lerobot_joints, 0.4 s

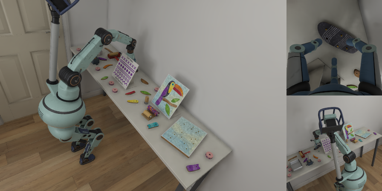R joints -14 35 72 -4 60 78, 579 142 44, 6 1 -100, 46 -89 2, 72, tips 0 -44 146, 38 22 147, -38 22 147. Torso joints 158. Base. Camera -370 -1113 981, 54 56 -63, 79 -60 15
{"j1.pos": -13.8, "j2.pos": 34.6, "j3.pos": 71.6, "j4.pos": -3.5, "j5.pos": 59.5, "j6.pos": 77.7, "grip.pos": 51, "thumb_x.pos": 0.0, "thumb_y.pos": -44.0, "thumb_z.pos": 146.4, "index_x.pos": 38.1, "index_y.pos": 22.1, "index_z.pos": 146.8, "middle_x.pos": -37.8, "middle_y.pos": 21.8, "middle_z.pos": 146.6, "t1.pos": 157.5, "forward.pos": 0.0, "left.pos": 0.0, "turn_left.pos": 0.0}

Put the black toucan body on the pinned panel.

{"j1.pos": -15.4, "j2.pos": 38.5, "j3.pos": 64.4, "j4.pos": -3.6, "j5.pos": 66.4, "j6.pos": 78.9, "grip.pos": 51, "thumb_x.pos": 0.0, "thumb_y.pos": -43.5, "thumb_z.pos": 146.9, "index_x.pos": 38.3, "index_y.pos": 22.3, "index_z.pos": 146.8, "middle_x.pos": -38.4, "middle_y.pos": 22.2, "middle_z.pos": 146.8, "t1.pos": 157.5, "forward.pos": 0.0, "left.pos": 0.0, "turn_left.pos": 0.0}
